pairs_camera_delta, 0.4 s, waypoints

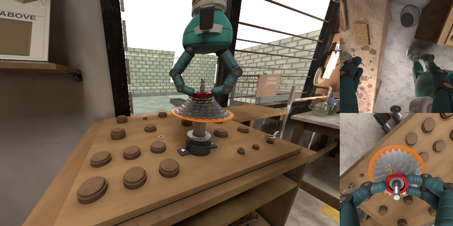R 70 -37 254, 0 96 27, -97 -6 23, 33, tips 0 -26 129, 12 24 130, -12 24 130. L -419 -146 -146, 0 96 27, 87 -14 48, 126, tips 0 75 145, 12 -74 147, -12 -74 147. Base. Head -30 16. Camera 181, 0 -96 -27

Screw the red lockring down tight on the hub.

R: position x=+0 y=+1 z=+0 rotation rx=-0.1 ry=+51.9 rz=+14.7 grip=-14 thumb thumb_x=+0 thumb_y=+6 thumb_z=-2 index index_x=+0 index_y=-5 index_z=-2 middle middle_x=+0 middle_y=-4 middle_z=-2 | L: position x=+0 y=+0 z=+0
